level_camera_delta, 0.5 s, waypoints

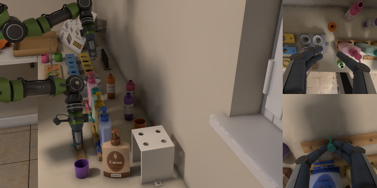R -247 780 1098, -1 100 4, -23 -4 97, 14, tips 0 -14 145, 12 17 146, -12 17 147. L -233 571 1545, 9 100 3, 21 1 -98, 35, tips 0 27 145, 12 -26 146, -12 -26 147. Base. Camera 812, 0 45 89, 100 0 0

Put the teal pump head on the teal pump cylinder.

R495475505500500500486t500525487i500480491m500478491 L499499500500500500501t500500499i500499500m500500500 B500500500
